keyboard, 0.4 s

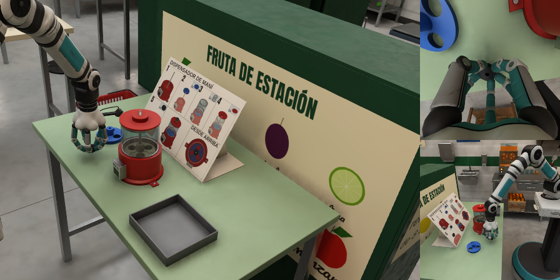R -330 799 1160, 0 100 2, -50 2 -86, 27, tips 0 -22 146, 17 -5 144, 9 16 145, -12 20 146, -26 -10 149. Camera 843, 5 54 84, 100 -9 0

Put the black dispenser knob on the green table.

> f23 s1 k1 x14 thumb -1 -5 4 index 10 -4 9 middle 6 6 9 ring -6 7 10 little -8 0 9
